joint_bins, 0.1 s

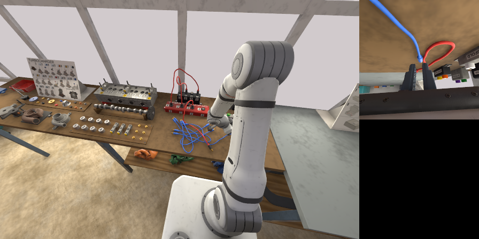R joints -9 30 132 -82 48 -25, 489 -101 50, 22 -71 -67, 95 30 -1, 12. Torso joints 495. Base. Head 10 50. Camera 0 164 672, 63 11 -77, 17 -98 0

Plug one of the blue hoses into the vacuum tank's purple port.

129 132 128 119 127 134 27 128 128 128 128 128 128
